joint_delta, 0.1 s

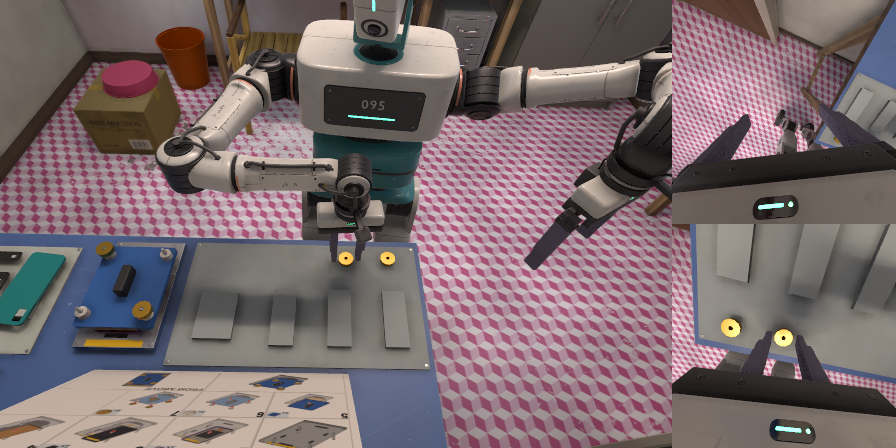R joints 89 19 -88 113 90 -92 84, 349 -25 31, 0 0 -100, 18 -98 0, 44. L joints 146 62 -125 102 -63 101 -110, 399 354 216, 0 0 -100, 58 -81 0, 128. Torso joints 390. Base. Camera 797 -23 743, -60 -4 -80, -10 99 3

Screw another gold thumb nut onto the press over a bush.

R490500491500487507500500
